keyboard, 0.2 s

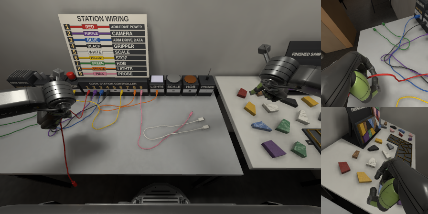R 420 391 384, -4 94 34, 100 0 9, 11, tips 17 28 106, 18 65 108, 7 43 74, -10 40 66, -22 39 59. L -403 444 291, -7 95 29, 96 -2 29, 0, tips 18 -37 106, 19 -52 108, 6 -45 62, -10 -43 56, -22 -42 51. Base. Head 0 51. Camera 1416, 0 78 62, 100 0 0

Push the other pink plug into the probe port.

L> a6 r23 w17 e2
